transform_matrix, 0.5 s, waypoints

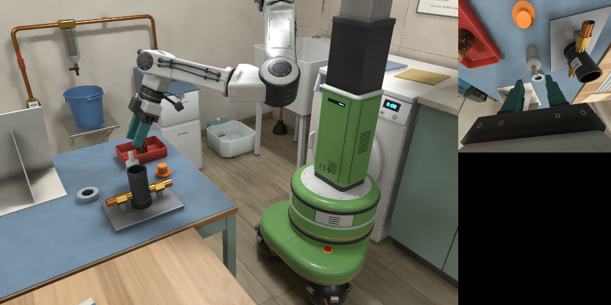R 809 -10 949, 47 -1 -88, 2 100 0, 44. Camera 1069 933 1415, -46 -75 -48, -85 53 -1
matrix: -0.882 0.017 0.471 0.809 0.014 1.000 -0.011 -0.010 -0.471 -0.003 -0.882 0.949; gripper: 0.044

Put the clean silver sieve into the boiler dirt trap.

matrix: -0.879 0.017 0.477 0.828 0.016 1.000 -0.007 -0.009 -0.477 0.001 -0.879 0.913; gripper: 0.030
